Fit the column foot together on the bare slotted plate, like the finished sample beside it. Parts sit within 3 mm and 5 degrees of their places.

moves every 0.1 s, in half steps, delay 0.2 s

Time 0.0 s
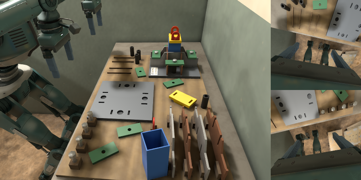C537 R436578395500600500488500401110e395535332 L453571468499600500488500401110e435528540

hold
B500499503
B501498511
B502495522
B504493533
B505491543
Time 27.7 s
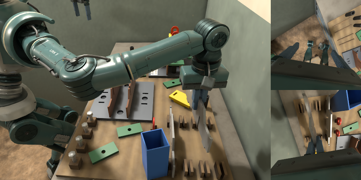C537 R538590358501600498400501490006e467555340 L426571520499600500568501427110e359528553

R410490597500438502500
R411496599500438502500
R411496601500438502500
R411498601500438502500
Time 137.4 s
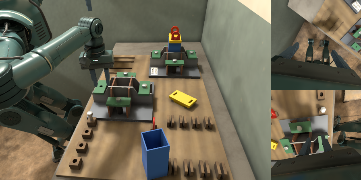C537 R463601396501600500400501493036e423554336 L439556507499600500526500403110e396521566

R464502436500464502500
R480508463498480502500
R493532485498492500500
R499556496
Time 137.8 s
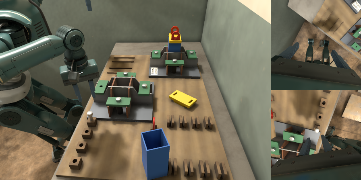C537 R453601378501600501408501462036e395551329 L439556507499600500526500403110e396521566

R500554500
R500540500
R500520500
R502506500
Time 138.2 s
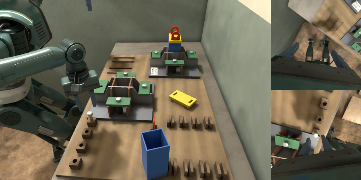C537 R453612377501600500408501461036e395550329 L439556507499600500526500403110e396521566

hold
hold
R502512502
R502524502
R502528500
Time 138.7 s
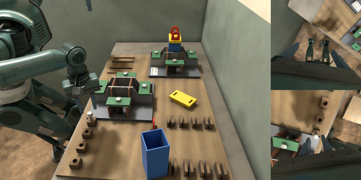C537 R453613377501600500408501461036e395550329 L439556507499600500526500403110e396521566

R500524500
R500516500
hold
hold
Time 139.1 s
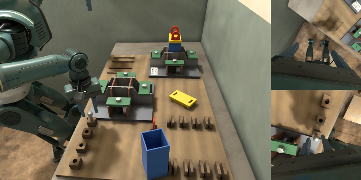C537 R453618377501600500408501461036e396549329 L439556507499600500526500403110e396521566

R500500500500498500464
hold
R500502500500500500500
hold
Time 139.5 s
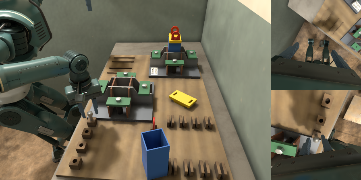C537 R453619378501600500408501460027e396549329 L439556507499600500526500403110e396521566

hold
hold
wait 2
R500484500e496510499
R500462502
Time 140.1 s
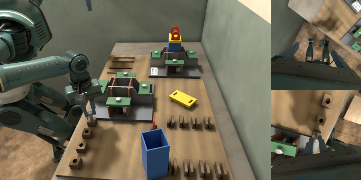C537 R453619378501600500408501460018e397549329 L439556507499600500526500403110e396521566

R501430512
R502406528
R510402565
R515416599
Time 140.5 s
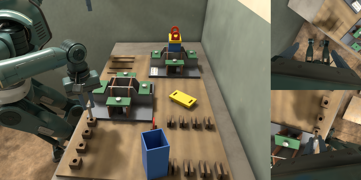C537 R453608379501600500408501461018e396551329 L439556507499600500526500403110e396520566

R520448621
R520478624
R516496605502500500500
R510502576
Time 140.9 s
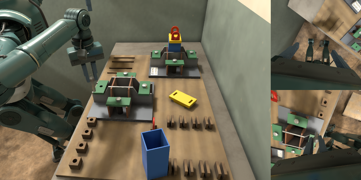C537 R458593404501600500408501460018e426553337 L439556507499600500526501403110e396520566

R504506540
R503512514
R500522502
R500528500
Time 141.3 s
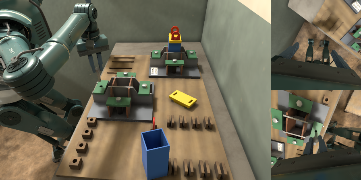C537 R459594414501600501408501460018e437555344 L439556507499600500526500403110e396520566

R500520500
R500508500
hold
R500502498
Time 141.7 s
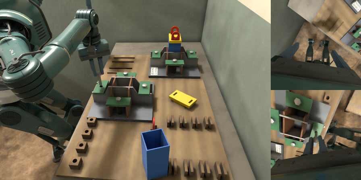C537 R459598415501600501408502460018e436555343 L439556507499600500526500403110e396520566

hold
R500500500
hold
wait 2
R500502500502500500500
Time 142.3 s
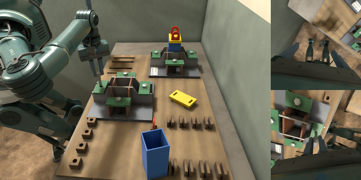C537 R459599414501600501408502460018e436555343 L439556507499600500526500403110e396521566

R500506502502500498500
R498510500502498498500
R498510500
R500510500
R502508500
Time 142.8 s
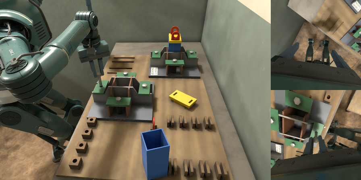C537 R459600415502600502409503460018e435556342 L439556507499600500526500403110e396521566

hold
R500500500
hold
hold
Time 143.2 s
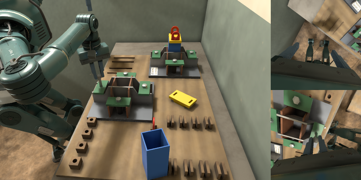C537 R459602414502600502409503460018e435556342 L439556507499600500526500403110e396520566

R500504500
R500510500
R500518500
R500522500
R500528500
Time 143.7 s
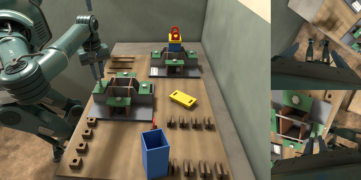C537 R459603415502600502409503460018e435556342 L439556507499600500526500403110e396520566

R500532500
R500530500
R500524500
R500518500
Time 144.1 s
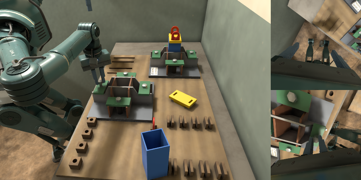C537 R459610415502600502409503460018e434557342 L439556507499600500526500403110e396520566

R500510500
R500504500500502500500
hold
hold
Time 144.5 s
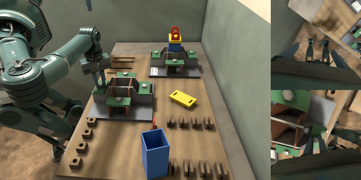C537 R459613414502600502409503460018e434558342 L439556507499600500526500403110e396520566

R500502500500500500515
hold
hold
hold
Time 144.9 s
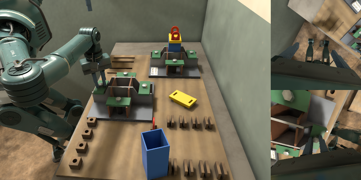C537 R459613414502600502408503460030e434558342 L439556507499600500526500403110e396521566

hold
hold
R503484495
R509462484500502500540
R527430453500504500540
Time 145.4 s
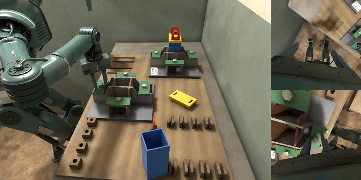C537 R459613414502600502408503460033e434558342 L439556507499600500526500403110e396521566

R545408423498504500540
R558412398498506502539
R567432383498508502500
R572462376498508500500
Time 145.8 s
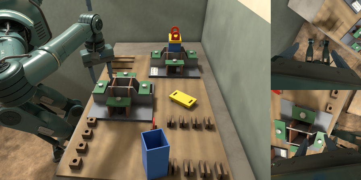C537 R466597402503600502407503463058e428554338 L439556507499600500526500403110e396520566

R574486376498508500500
R574500376498508500500e489504494
R574502376498508500500
R574502376498508500500
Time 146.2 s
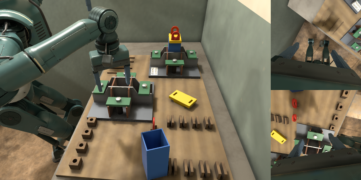C537 R483590373501600501405502469084e420553334 L439556507499600500526500403110e396521566

R574502376496508501500
R574504378496508499500
R575504382498508498500e556502531
R562502399498506498500e558496533 Le500496500
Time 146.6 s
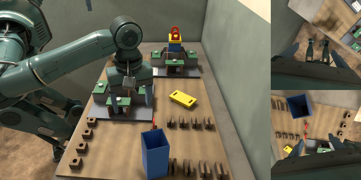C537 R498590346501600500403501475084e426554337 L439556507499600500526500403110e395521565

R547504425496504501500
R528502457
R513504483
R503512495498500498500
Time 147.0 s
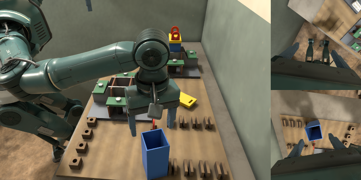C537 R508590329500600500402500478084e436553343 L439556507499600500526500403110e395520566

R502522500
R502518500
R500506500
hold
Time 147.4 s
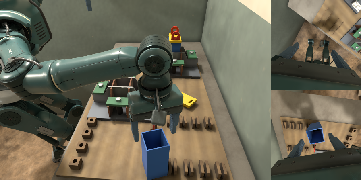C537 R508593329500600499402500478084e436554343 L439556507499600500526500403110e395520566

hold
R500512502
R501526504
R500544502
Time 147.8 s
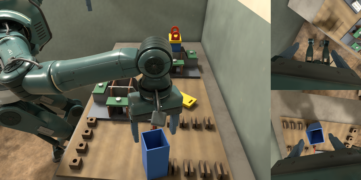C537 R508594329500600499402500478084e436554343 L439556507499600500526500403110e395520566

R500556500
R500548500500502500500
R500532500500502500460
R500516500500500500460
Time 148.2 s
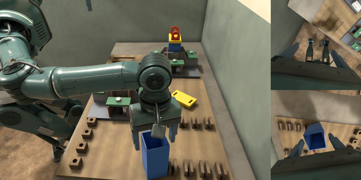C537 R508603329500600498402500478084e434556342 L439556507499600500526500403110e395520566

R500506500500500500460
R500500500500500500460
R500500500500500500460
R500500500500500500490
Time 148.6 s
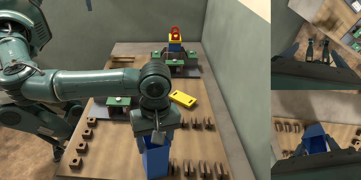C537 R508606329500600498402500479060e434556342 L439556507499600500526500403110e395520566

R500500500500500500490
R500500500500500500490
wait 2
R500484502
R500462508
R504424536500504500500
R504392569500506500500
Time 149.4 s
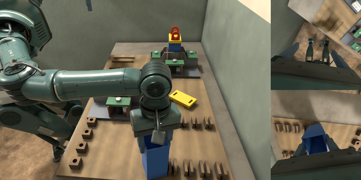C537 R508605329500600498402499479060e434556342 L439556507499600500526501403110e395520565

R502380606502510498500
R495386630502514498500
R487410640500514498500
R479438640500514500500
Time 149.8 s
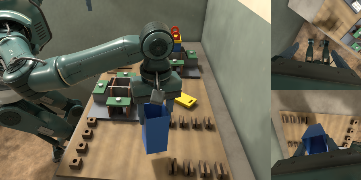C537 R509587342500600499401499484060e437554344 L439556507499600500526501403110e395520565

R468468636500514500500
R456486632500516500500
R445496628500516500500
R437496626502514500500
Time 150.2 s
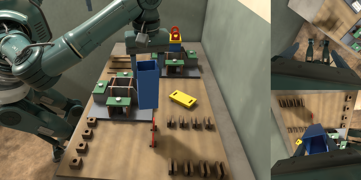C537 R504573375500600498400500496060e442550348 L439556507499600500526501403110e395520565

R428496622502514500500
R423496610502514500500
R434496586500512500500
R453498557500508500500e510494510
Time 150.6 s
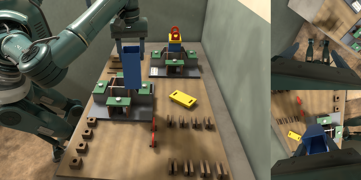C537 R493574398501600499400501506060e445550350 L439556507499600500526501403110e395520565

R476504530e502496502
R492512510e497500497
R498522502
R500526500
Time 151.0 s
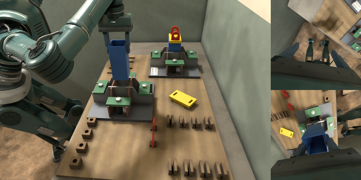C537 R482575412501600499401501512060e447550352 L439556507499600500526500403110e395520565

R500518500
hold
hold
hold
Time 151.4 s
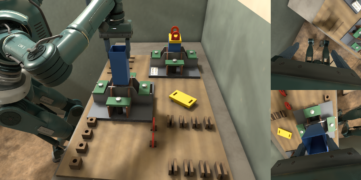C537 R482580412501600499401501512060e446551351 L439556507499600500526500403110e395520565

hold
R498500502
R498506502
R498514502
R498524500
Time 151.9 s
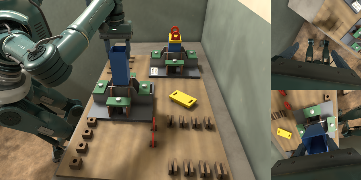C537 R482581412501600499401501512060e446551351 L439556507499600500526500403110e395520565

R498540500
R500552500
R500554500
R500550500
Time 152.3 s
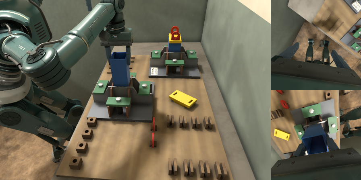C537 R482590412501600499401501512060e445554350 L439556507499600500526500403110e395520565

R498542498
R498534498
R500520500
R498512502
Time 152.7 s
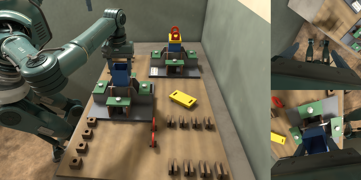C537 R482600412501600499401501512060e443556349 L439556507499600500526500403110e395520565

R500504500
R500502500
R500500500
hold
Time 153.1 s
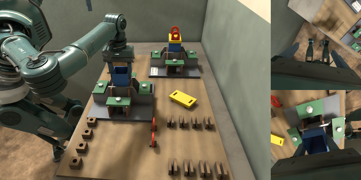C537 R482603412500600500401500511060e443557348 L439556507499600500526500403110e395520565

hold
R500496500500500500500
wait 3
R500500500500500500514
hold
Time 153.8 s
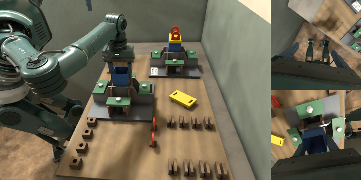C537 R482603412500600500401500511060e443557348 L439556507499600500526500403110e395521566

hold
hold
hold
hold
R500484500
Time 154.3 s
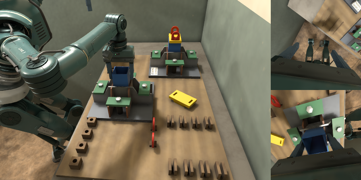C537 R482603412500600500401500511074e443557348 L439556507499600500526500403110e395520565

R502464500500498500504
R516434499500492500500
R536418496500484500500
R569436496500470500500
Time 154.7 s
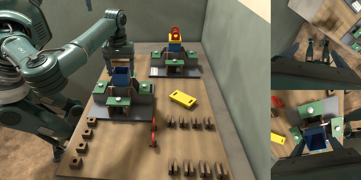C537 R483595412500600500400500509078e444555350 L439556507499600500526500403110e395520565

R597466494498458500500
R615488492498450500500
R623498492500448498500
R625506492500446498500
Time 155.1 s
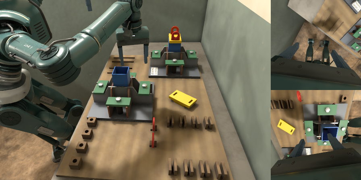C537 R502586410500600499402500481078e453553359 L439556507499600500526500403110e395520565

R625516492500446498500
R613540494500452498500
R601562495500456498500
R583582495500464498500
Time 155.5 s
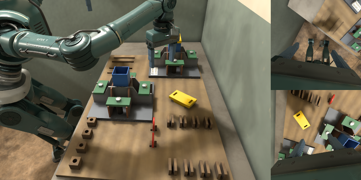C537 R525588409500600499414500449078e461552371 L439556507499600500526500403110e395520565

R562596495499474496500
R540604496499484496500
R520604498
R508590498
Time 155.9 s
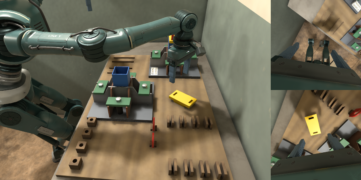C537 R540605407501600499428500431078e467555388 L439556507499600500526500403110e395520565

R502562500
R502532500
R500512500
hold
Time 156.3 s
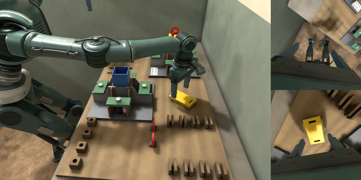C537 R542622407501600499429500429078e467563392 L439556507499600500526500403110e395520565

R500500500
hold
hold
R500514500
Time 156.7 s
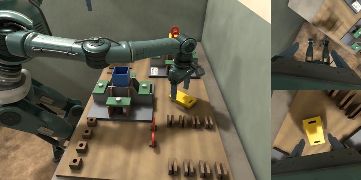C537 R542622407502600499429500429078e467563392 L439556507499600500526500403110e395520565

R500526500
R498532500
R500526500500500500460
R500516500500500500460
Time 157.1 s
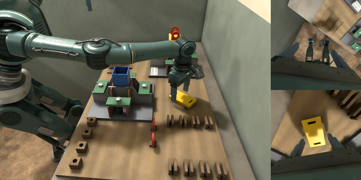C537 R542627407501600499429500429078e467565393 L439556507499600500526500403110e395520565

R500508500500500500460
R500502500500500500460
R500502500500500500490
R500502500500500500490
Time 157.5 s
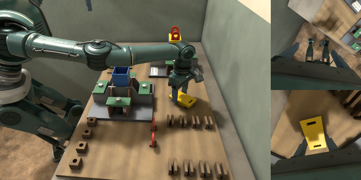C537 R541629407501600499429500429058e467566393 L439556507499600500526500403110e395520565

R500502500500500500490
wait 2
R494484501500502500500
R484466501500506500500
R468438503500516498500
R448418507500524498500
R434414508500528500500
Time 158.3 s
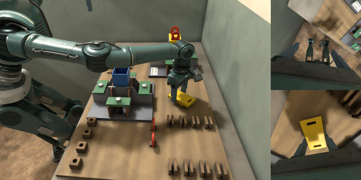C537 R539625407501600499427500432058e466565385 L440556507499600500526500403110e395521565

R419410511500534500500
R401404513500542500500
R385394516500550500500e460468429
R375388516500554500500e462464438
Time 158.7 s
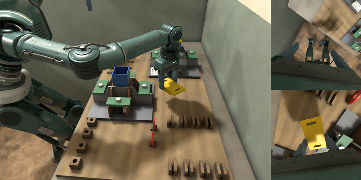C537 R527611409501600499415500447058e461561372 L439556507499600500526500403110e395520565

R369396518500556500500e465470450
R371416517502556500500e467476458
R390444513500548500500
R422472508500534500500
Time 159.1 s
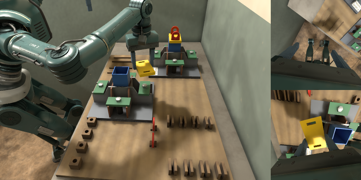C537 R497587414501600499401501489058e451554357 L439556507499600500526500403110e395521566

R455494508500520500500
R480506504500510502500
R497514503
R500524502
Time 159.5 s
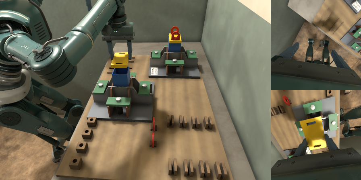C537 R483583416502600500401502510058e448553353 L439556507499600500526500403110e395521565

R500522500
R500510500
R500500500
hold
